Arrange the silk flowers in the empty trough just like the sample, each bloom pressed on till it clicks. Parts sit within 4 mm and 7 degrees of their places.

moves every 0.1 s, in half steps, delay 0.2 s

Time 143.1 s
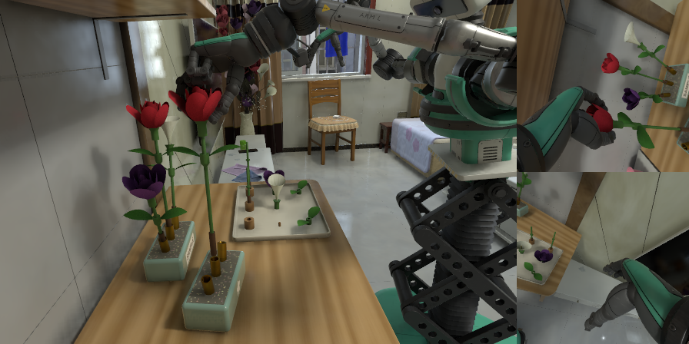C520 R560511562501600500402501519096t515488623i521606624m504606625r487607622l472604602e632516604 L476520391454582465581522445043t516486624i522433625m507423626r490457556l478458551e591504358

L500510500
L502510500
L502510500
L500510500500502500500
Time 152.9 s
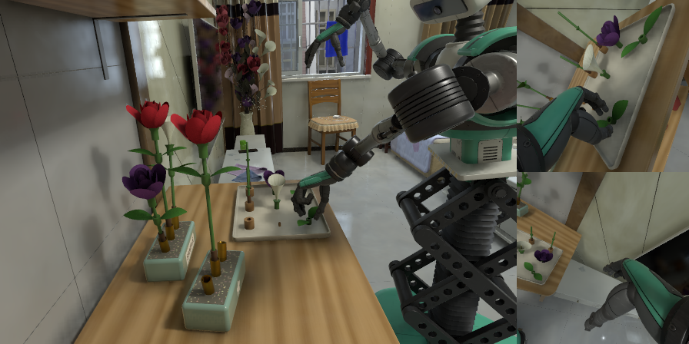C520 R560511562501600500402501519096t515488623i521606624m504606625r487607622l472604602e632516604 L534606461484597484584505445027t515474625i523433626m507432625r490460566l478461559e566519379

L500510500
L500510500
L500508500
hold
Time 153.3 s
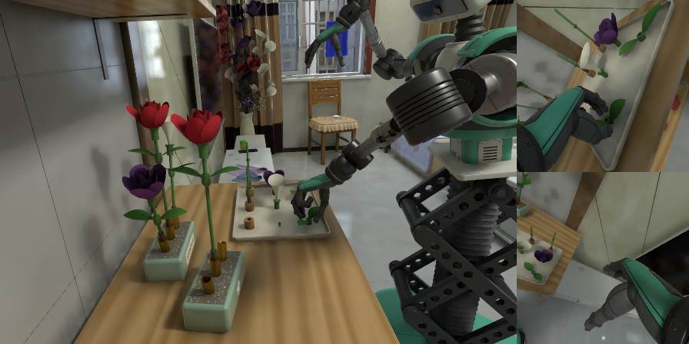C520 R560511562501600500402501519096t515488623i521606624m504606625r487607622l472604602e632516604 L534608461484597484584505445027t515474625i523433626m507432625r490460566l478461559e565520380

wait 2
Lt500493500i500505500m500505500
hold
Lt500493500i500506500m500505500
Lt500494500i500506500m500505500
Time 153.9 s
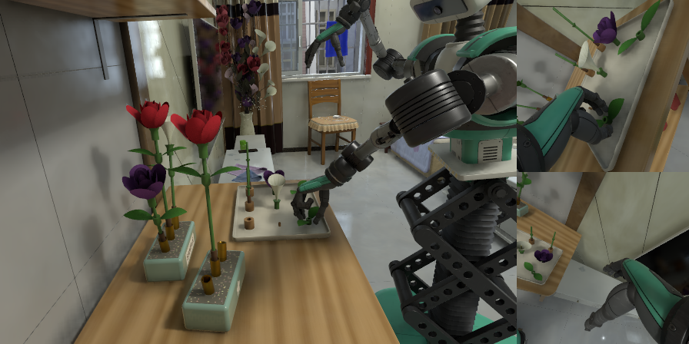C520 R560511562501600500402501519096t515488623i521606624m504606625r487607622l472604602e632516604 L534609461484597484584505445025t515473625i523433626m507433625r490460566l478461559e565521380

Lt500495500i500506500m500505500
Lt500495500i500506500m500505500
Lt500496498i500502499m500501499
Lt500492497i500503498m500502498r500500499l501499499
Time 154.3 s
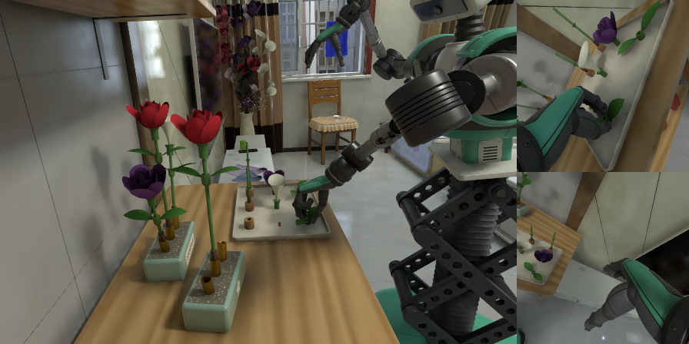C520 R560511562501600500402501519096t515488623i521606624m504606625r487607622l472604602e632516604 L534609461484597484584505445010t515466625i524441626m507440626r490460566l478461559e565521380

Lt501487496i499504498m499504498r500500497l501499497
Lt501489496m499505498
Lr500500497l501500497
Lt501491497i499505498r500500497l501500498
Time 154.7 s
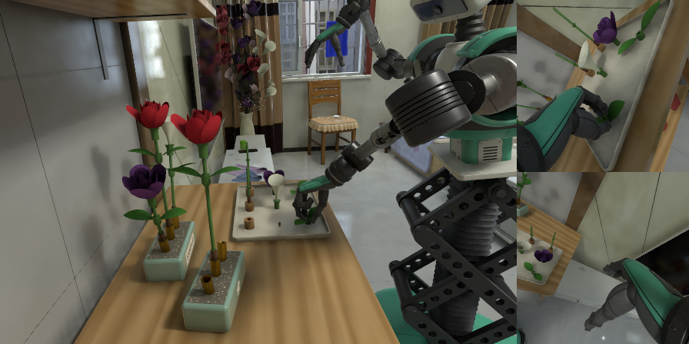C520 R560511562501600500402501519096t515488623i521606624m504606625r487607622l472604602e632516604 L534609461484597484584505445009t515465624i524442625m507439625r490460565l479461558e565521380

Ll500500498
Lr500500497l500500498
hold
L500488500t501490497r500499497l500499498e498488502
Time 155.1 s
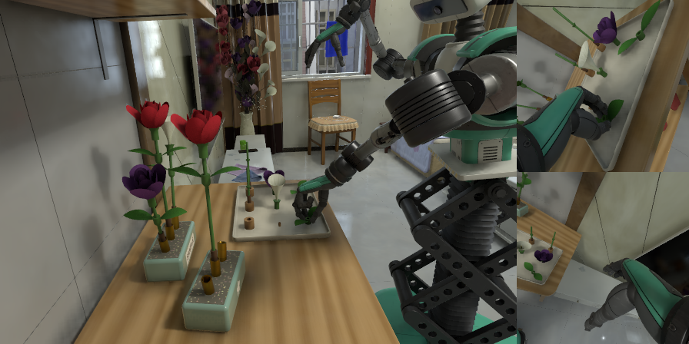C520 R560511562501600500402501519096t515488623i521606624m504606625r487607622l472604602e632516604 L534609461484597484584505445008t515464624i524442625m506440625r490460561l479460555e565521380

L498470500
L489450508
L471436520500502502500r500499498l500499499
L455428531500506502500
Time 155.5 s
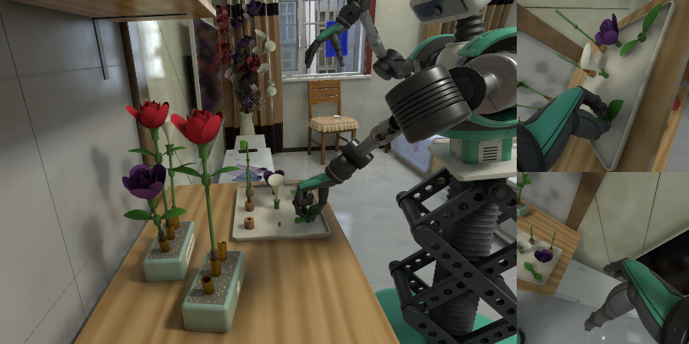C520 R560511562501600500402501519096t515488623i521606624m504606625r487607622l472604602e632516604 L533606461484597484584505445008t515464624i524442625m506440625r490459558l479460553e565519380

L444426536500510502500e489456519
L437426539500512502500m500505498r499499499l500499499e489454520
L435428542501514504500e488460526
L433432542501514504500e487464528
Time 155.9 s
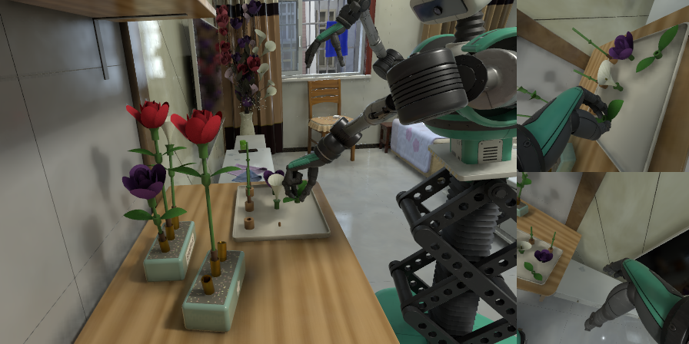C520 R560511562501600500402501519096t515488623i521606624m504606625r487607622l472604602e632516604 L525592467482597485581506442008t515464624i524442625m506440625r490458556l478459552e564512381

L431434542501514504500
L430438544501514504500
L430442546501512504500
L435450542502510502500
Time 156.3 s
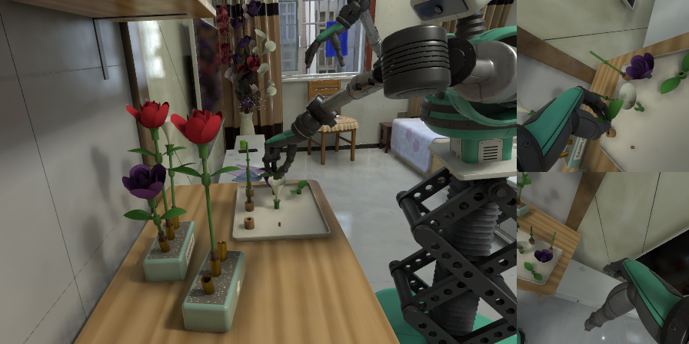C520 R560511562501600500402501519096t515488623i521606624m504606625r487607622l472604602e632516604 L509577477477597488574509433008t515464624i524442625m506440625r490458556l478458551e560503390

L442464535500506502500e485484542
L455482525e488488537
L471500516
L487510508
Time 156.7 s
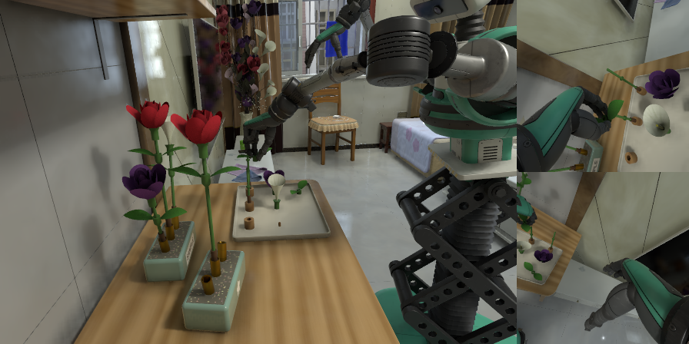C520 R560511562501600500402501519096t515488623i521606624m504606625r487607622l472604602e632516604 L495568485475596489570510429008t515464624i524442625m506440625r490458556l478458551e557499398

L495508503
hold
hold
hold
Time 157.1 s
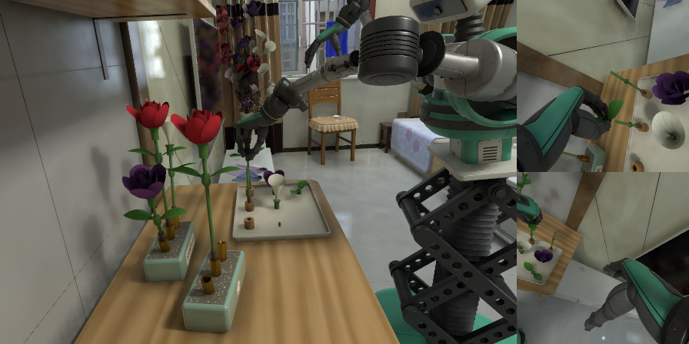C520 R560511562501600500402501519096t515488623i521606624m504606625r487607622l472604602e632516604 L493569487475596489570510429008t515464624i524442625m506440625r490458556l478458551e556500400

L500502498
L500506498
L500510498
L500510498502502500500
L500510498
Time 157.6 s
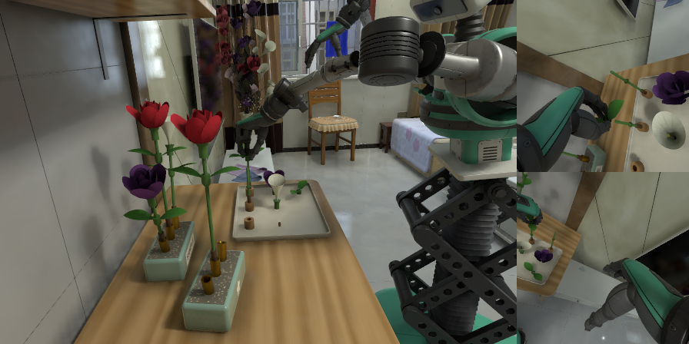C520 R560511562501600500402501519096t515488623i521606624m504606625r487607622l472604602e632516604 L492569487475596489570510429008t515464624i524442625m506440625r490458556l478458551e556500400

L500510498500500500500
L500510500
L500510500
L500510500
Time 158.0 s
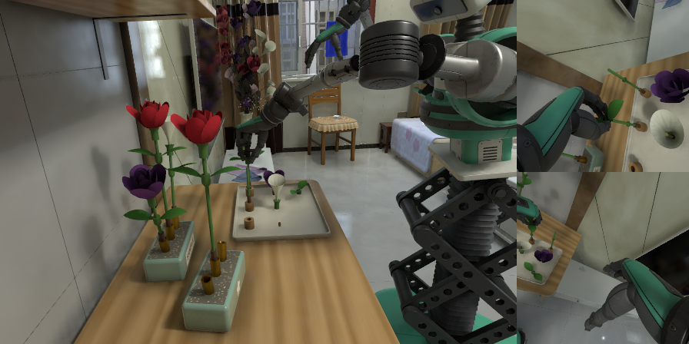C520 R560511562501600500402501519096t515488623i521606624m504606625r487607622l472604602e632516604 L492572486475596490569511429008t515464624i524442625m506440625r490458556l478458551e556502400

L500510500
L500510500
L500510500
L500510500
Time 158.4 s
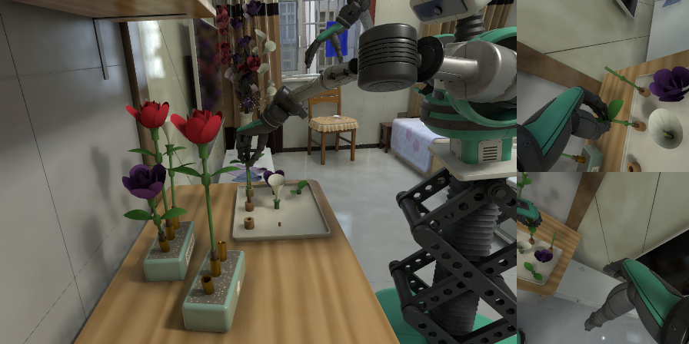C520 R560511562501600500402501519096t515488623i521606624m504606625r487607622l472604602e632516604 L492574487475596490569510429008t515464624i524442625m506440625r490458556l478458551e556503400

L500508500
L500506500
L500504500
Lm500506497r500499500
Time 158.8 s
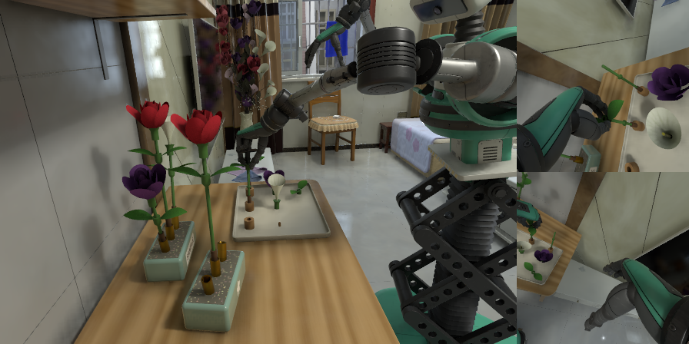C520 R560511562501600500402501519096t515488623i521606624m504606625r487607622l472604602e632516604 L492576487475596490569510429008t515464624i524442625m506440625r490458556l478458551e555504400

hold
hold
L500516500
L500532500
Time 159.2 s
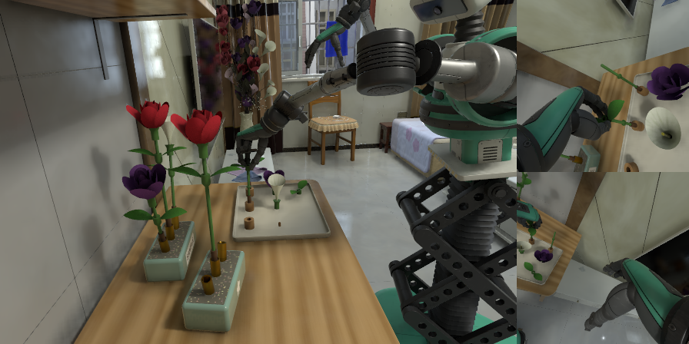C520 R560511562501600500402501519096t515488623i521606624m504606625r487607622l472604602e632516604 L492577487475596490569510429008t515464624i524442625m506440625r490457556l478458551e555505401

L500542500e494520509
L500542500e497516506
L500538500e497516506
L500532500
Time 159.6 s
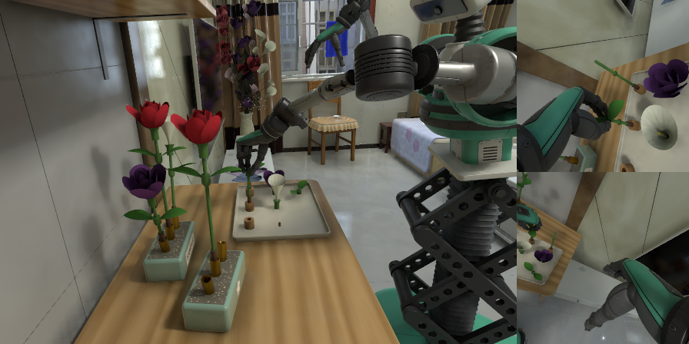C520 R560511562501600500402501519096t515488623i521606624m504606625r487607622l472604602e632516604 L492582487475596490569510429008t515464624i524442625m506440625r490457556l478458551e555507401

L500518500
hold
hold
hold
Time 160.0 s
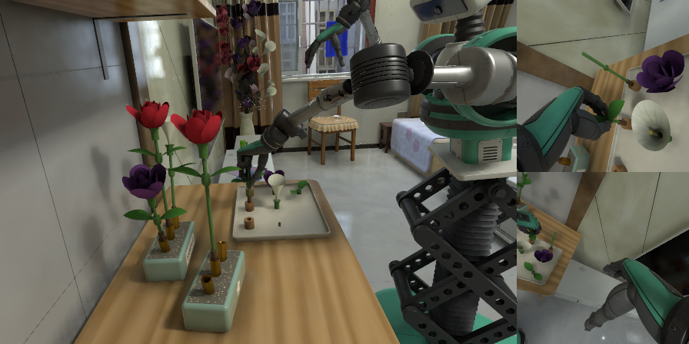C520 R560511562501600500402501519096t515488623i521606624m504606625r487607622l472604602e632516604 L492589487475596490569510429008t515464624i524442625m506440625r490457556l478458551e554510403

L502478498t501495499i500502500m500503499
L502456498t500499500i500501500m500501500
L500442500t500501500i500499500m500499500
L502442502t500501500i500498500m500498500e507464493
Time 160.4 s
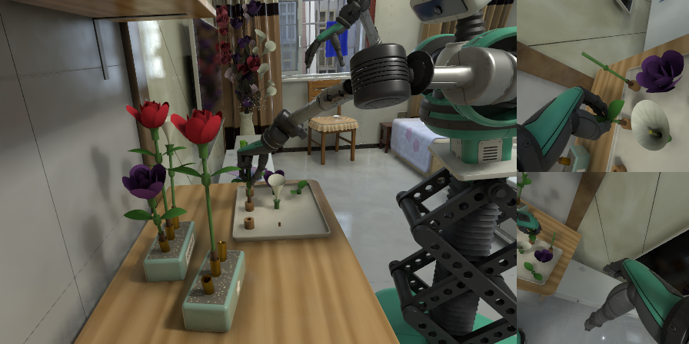C520 R560511562501600500402501519096t515488623i521606624m504606625r487607622l472604602e632516604 L492588487475596490569510429009t515465624i524442625m507440625r490457556l478458551e554510402

L507450505t500502500i500497500m500497500
L519460511500496500500t500502500i500497500m500497500
L535474522500486502500t500509500i500492500m500492500r500501504l501502502
L549482534497476504500t500514500i500487500m500487500l500501503
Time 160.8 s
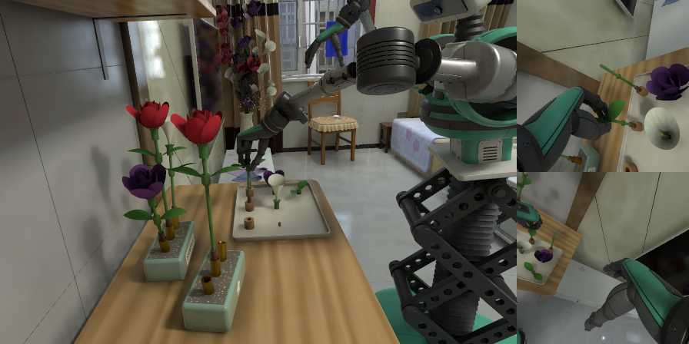C520 R560511562501600500402501519096t515488623i521606624m504606625r487607622l472604602e632516604 L493576487475596490569511429013t515467625i524440625m507438625r490457556l478458551e555504401

L554494545497468506500t500517500i500483500m500483500r500502507l501502506
L549500548497464508500t500518500i500482500m500482500l500501504
L545508550497462508500t500518500i500482500m500482500r500499503e487500583
L539512551497462506500t500519500i500482500m500482500r500500502l500500502e491500596
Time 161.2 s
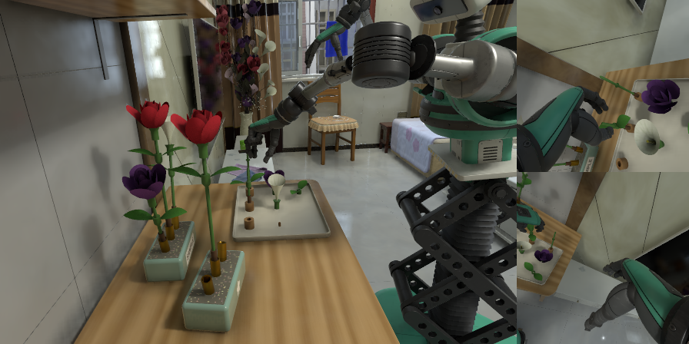C520 R560511562501600500402501519096t515488623i521606624m504606625r487607622l472604602e632516604 L502572493474595485579512440039t515480625i524427626m507425625r490459560l478460554e554502406

L534516554497462506500t500517499i500485500m500482500r500500502e495514598
L528522555495464505500t500514499i500489500e500526603
L518530555495466505500l501500501e506534600
L510536554497470506500i500496499r500501501e513536595
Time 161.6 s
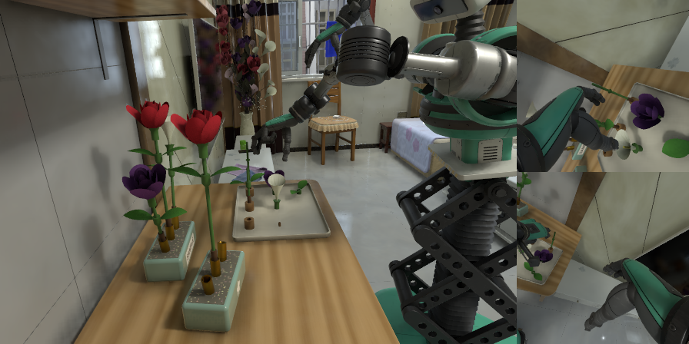C520 R560511562501600500402501519096t515488623i521606624m504606625r487607622l472604602e632516604 L510575503476594476592515464085t515503625i524404626m507402625r490459564l478460558e552503425

L502538541499482504500
L496534526500492502500l500501501
L496522510e504526515
hold
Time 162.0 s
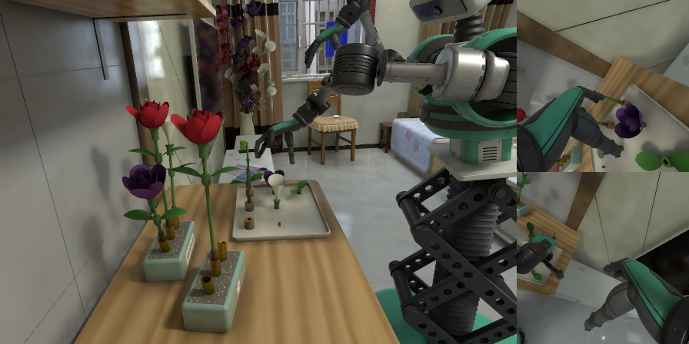C520 R560511563501600500402501519096t515488623i521606624m504606625r487607622l472604602e632516604 L513582514478593469597517483096t515510624i524398626m507396625r490460566l479460559e554510444

hold
hold
L498516500e498520498
L496534501500502502500e499542496
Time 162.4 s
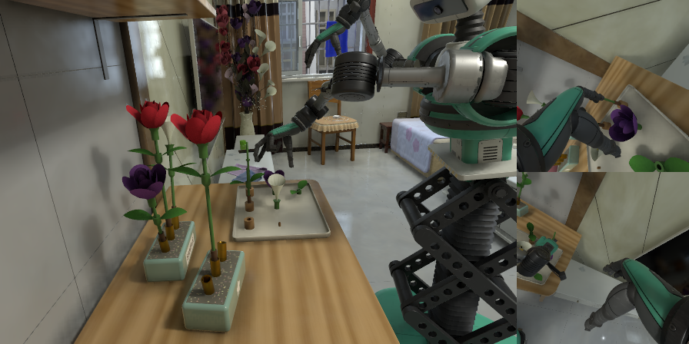C520 R560511562501600500402501519096t515488623i521606624m504606625r487607622l472604602e632516604 L512585515479593469597517484096t515511624i524399626m507396625r490460566l478461560e555513445

L496546499e501552496
L498546500e504550499
L500546500e506542501
L502546500e506540501
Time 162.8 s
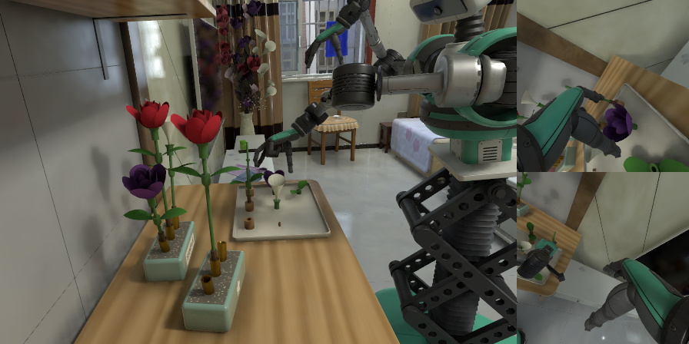C520 R560511562501600500402501519096t515488623i521606624m504606625r487607622l472604602e632516604 L511592515478592469597518483096t515511624i524399626m507396625r490460566l478461560e555523445

L502538500e506536499
L500526500e506528499
L500512500e504514499
Li500497499
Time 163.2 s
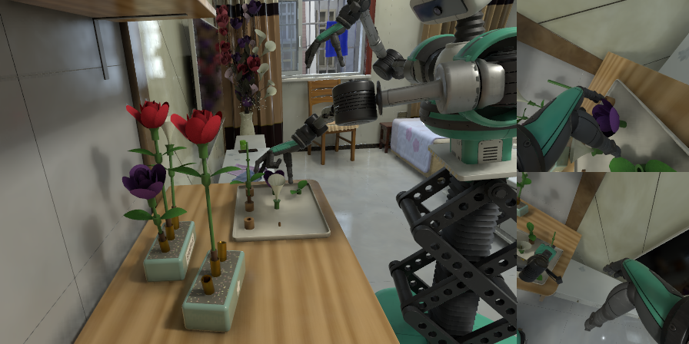C520 R560511562501600500402501519096t515488623i521606624m504606625r487607622l472604602e632516604 L512600515478592469597518483096t515511624i524399626m507396625r490460566l478461560e556530445

Li500497499
L500500498i500497499
Lt500495501m500503500
Lt500493501i500499500m500505500
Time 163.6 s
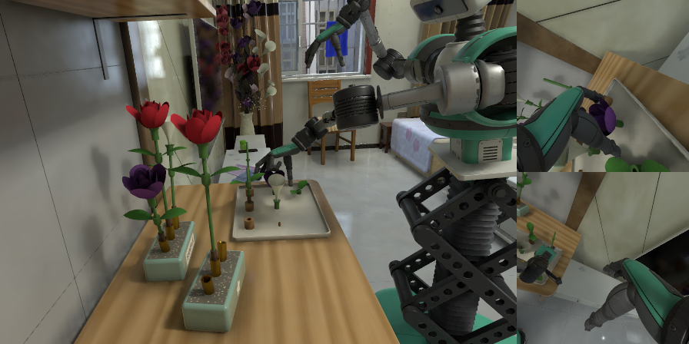C520 R560511562501600500402501519096t515488623i521606624m504606625r487607622l472604602e632516604 L512601515477592469597518483096t515511624i524397625m507396625r490460566l478461560e556531445

L500500500t500493501m500505500
Lt500495500m500505500
Lt500496500m500505500
Lt500497500m500505500
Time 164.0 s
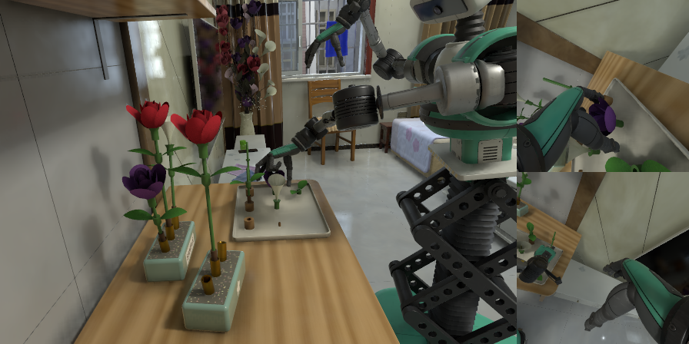C520 R560511562501600500402501519096t515488623i521606624m504606625r487607622l472604602e632516604 L512602515477592469597518483090t515503625i524396625m507400625r490460566l478461560e556531445

Lt500496500m500505500
Lt500496500m500505500
Lm500505500
Lt500496500m500505500
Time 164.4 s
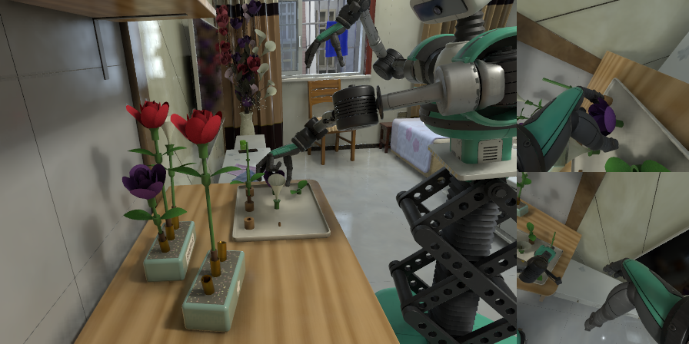C520 R560511562501600500402501519096t515488623i521606624m504606625r487607622l472604602e632516604 L512602515477592469597518483082t515499625i524396625m507407625r490460566l478461560e556531445

Lt500496500m500505500
Lm500505500
Lt500497500m500505500
Lt500497500m500505500
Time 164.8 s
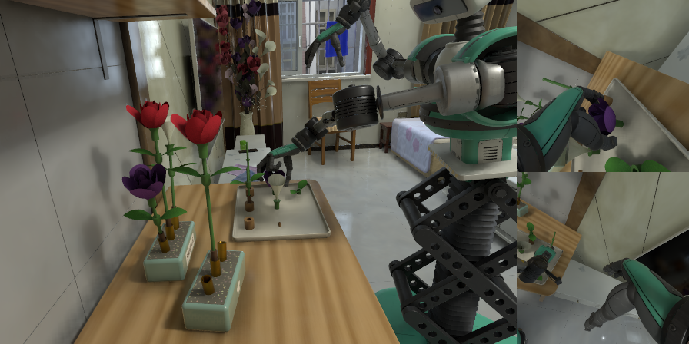C520 R560511562501600500402501519096t515488623i521606624m504606625r487607622l472604602e632516604 L512602515477592469597518483075t515494625i524396625m507413625r490460566l478461560e556531445

Lt500497500m500505500
Lt500497500m500505500
Lt500497500m500505500
Lt499501500i500501500m500501500
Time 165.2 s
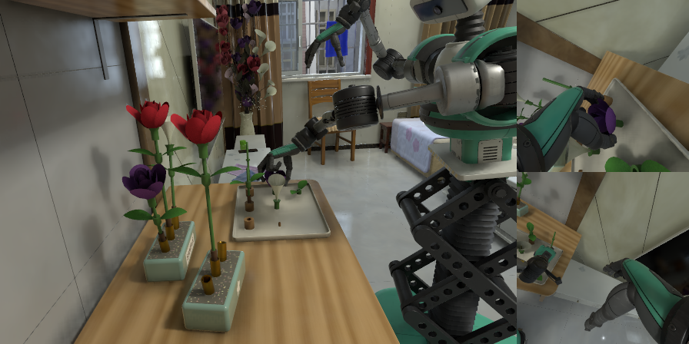C520 R560511562501600500402501519096t515488623i521606624m504606625r487607622l472604602e632516604 L512602515477592469597518483068t516491625i524396625m506420625r490460566l478461560e556531445

Lt500497500i500503501m500502500r500500499
Lt500492500i500505502m500504499r500500497l501499498
Lt500489500i500506502m500505499
Lt500491499r500500497l501499497
Lt500491499m500508498r500500497
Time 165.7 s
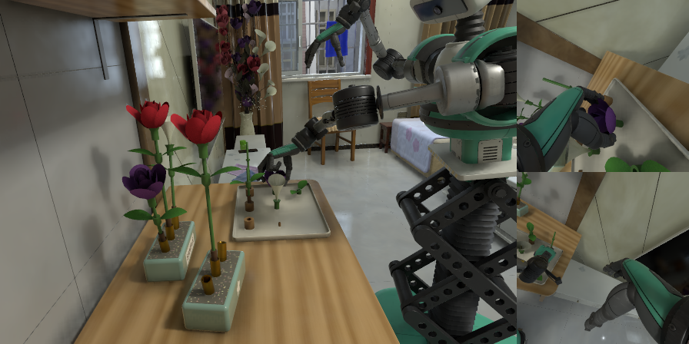C520 R560511562501600500402501519096t515488623i521606624m504606625r487607622l472604602e632516604 L512602515477592469597518483063t516488625i524400626m506420625r490460564l479461558e556531445

Lt500492499i500503500l500500498
Lr500500497l500500498
Ll500500498
Li500499500r500499497l500499498
Lt500494500i498498499l500499498
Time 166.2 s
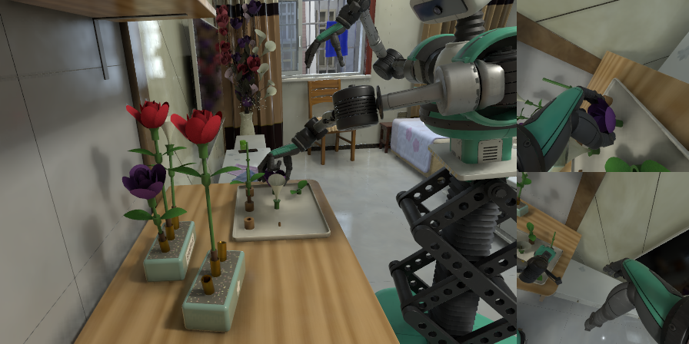C520 R560511562501600500402501519096t515488623i521606624m504606625r487607622l472604602e632516604 L512602515477592469597518483059t516487624i524404627m507420625r490460560l479460555e556531445

Li498506501
Li500506501r500500499
Li502506501
Lt500493500i502506501m500507499
Li502506501
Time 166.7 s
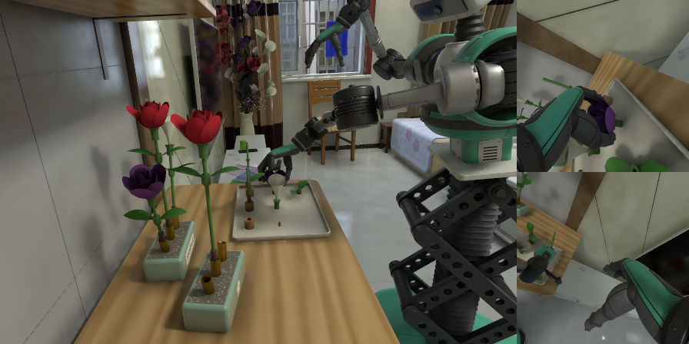C520 R560511562501600500402501519096t515488623i521606624m504606625r487607622l472604602e632516604 L512602515477592469597518483059t516487624i522407627m507420625r490459558l478459553e556531445

Li502506501
Lm499506499
hold
hold
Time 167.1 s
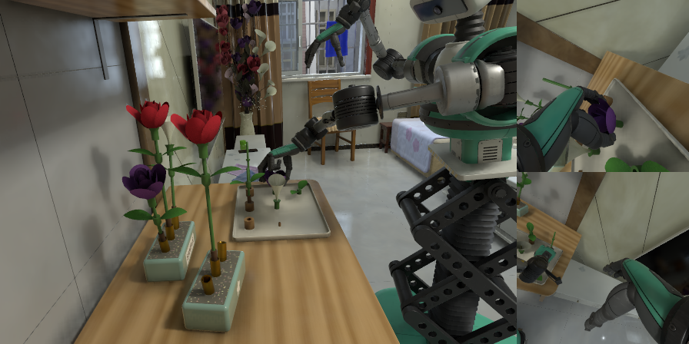C520 R560511562501600500402501519096t515488623i521606624m504606625r487607622l472604602e632516604 L512602515477592469597518483058t516488624i526409628m507421625r490459558l478459553e556531445

L500476500
L500450498
L498430489500494500500
L497422479500486498500
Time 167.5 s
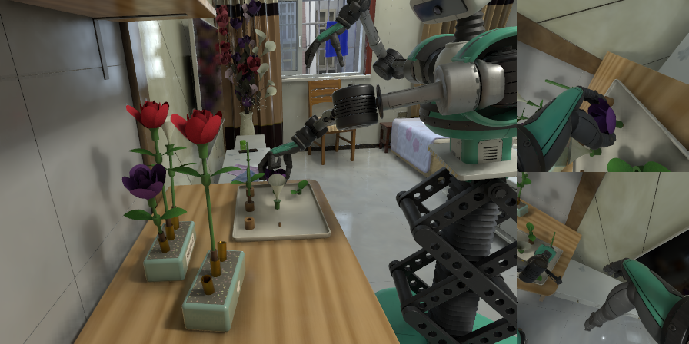C520 R560511562501600500402501519096t515488623i521606624m504606625r487607622l472604602e632516604 L512599515477592469597518483058t515488624i526410628m506421625r490459558l478459553e556530445

L491420470500476498500e491462491
L486422463500468500500e494462497
L480426460498462500500e498468502
L476428460498462498500e499472504
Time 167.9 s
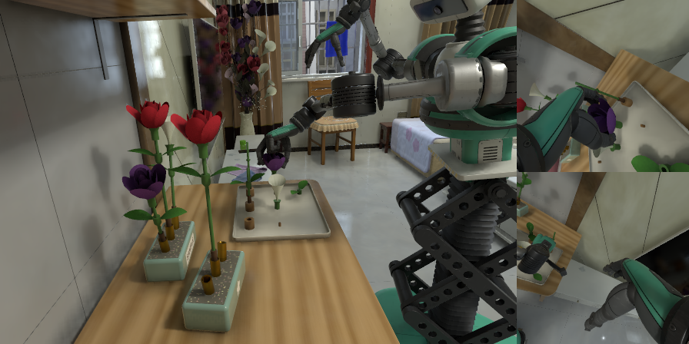C520 R560511562501600500402501519096t515488623i521606624m504606625r487607622l472604602e632516604 L510581509483593466598518498058t515488624i526410628m506421625r490459558l478459553e554521441

L470432459500462498500e501474506
L461436453500462500500
L455446450498462500500
L449456449498464500500
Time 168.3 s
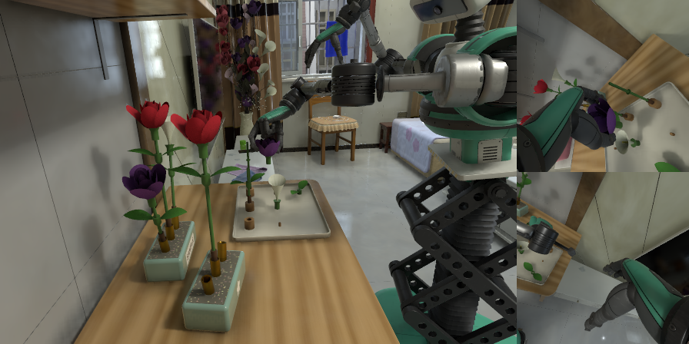C520 R560511562501600500402501519096t515488623i521606624m504606625r487607622l472604602e632516604 L505568502492593463596517522058t515488624i526410628m506421625r490459558l478459553e553517442

L445468449500470500500
L447480451500480500500
L459498463500490502500
L475510478
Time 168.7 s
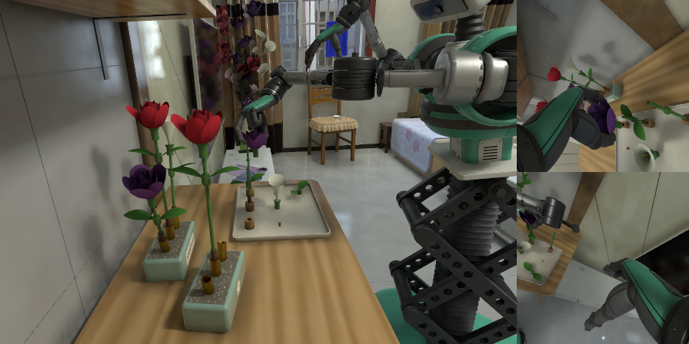C520 R560511562501600500402501519096t515488623i521606624m504606625r487607622l472604602e632516604 L494560491502593462588516544058t515488624i526410628m506421625r490459558l478459553e554514444

L489512490
hold
hold
hold
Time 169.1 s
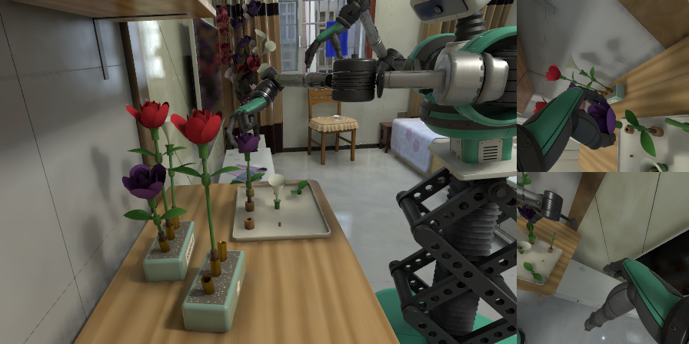C520 R560511562501600500402501519096t515488623i521606624m504606625r487607622l472604602e632516604 L489561487502592462587517546058t515488624i526410628m506421625r490459558l478459553e554515443

hold
L500504500
L500508500
L500510500502500500500
L500510500504500501500
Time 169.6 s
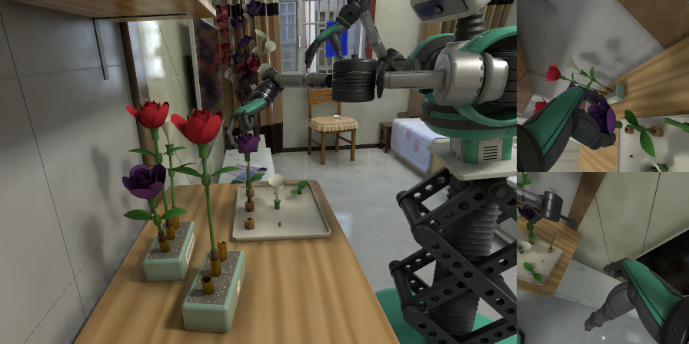C520 R560511562501600500402501519096t515488623i521606624m504606625r487607622l472604602e632516604 L489562487502592462587517546058t515488624i526410628m506421625r490459558l478459553e554515443

L500510498504500501500
L500510498504500501500
L500510498
L500510500
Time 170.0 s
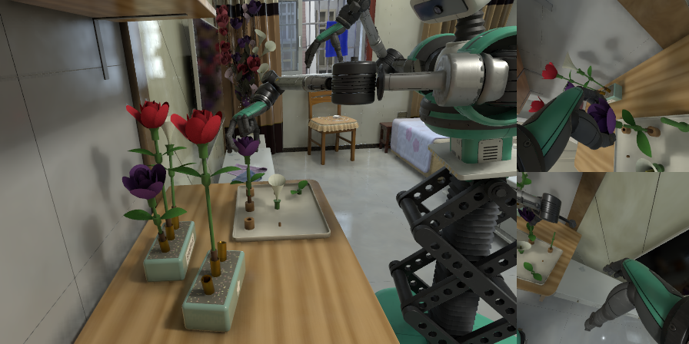C520 R560511562501600500402501519096t515488623i521606624m504606625r487607622l472604602e632516604 L489565487502593464587516547058t515488624i526410628m506421625r490459558l478459553e553516442

L500510500
L500510500
L500510500
L500510500
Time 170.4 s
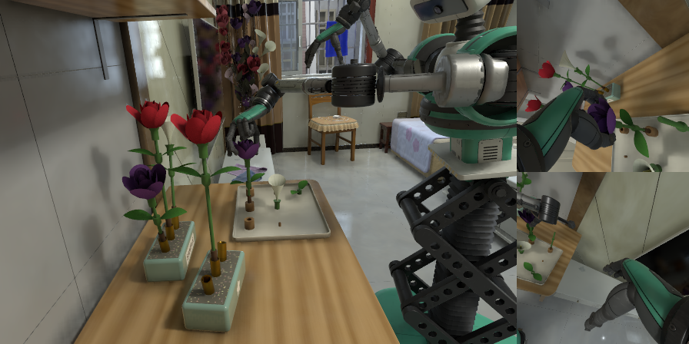C520 R560511562501600500402501519096t515488623i521606624m504606625r487607622l472604602e632516604 L489567487502594465587516547058t515488624i526410628m506421625r490459558l478459553e553517441

L502510500
L500510500
L500510500
L500510500
